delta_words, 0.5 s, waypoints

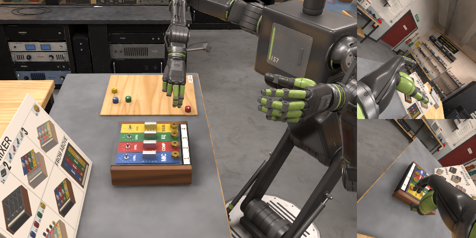R 6 641 1077, -9 99 -9, 1 -9 -100, 36, tips 15 21 124, 23 72 125, 7 72 125, -10 40 66, -22 39 60. L 195 363 677, -95 -9 29, 28 13 95, 96, tips 15 12 123, 21 -106 124, 4 -106 125, -13 -107 122, -28 -104 102. Base. Camera 782, 1 55 83, 100 -2 0

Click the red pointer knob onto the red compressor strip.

R right 18 down 15 away 106 tipaway 6 ccw 33 tipleft 1t500500500i500499500m500500500r500500500l501501499 L away 1 tipaway 0 B500500500
